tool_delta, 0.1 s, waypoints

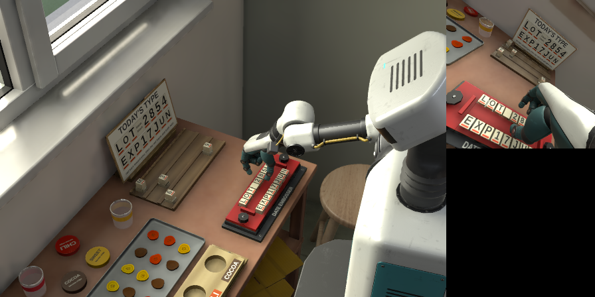R 79 1201 1240, 4 100 -9, -87 8 49, 22, tips 15 21 125, 15 73 125, 6 43 74, -10 40 66, -22 39 60. Base. Camera 1275, -1 67 74, 100 1 0

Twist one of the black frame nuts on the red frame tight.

R411490498497495475501t500499499i500500500m500500500r500500500l500500500 B501499500
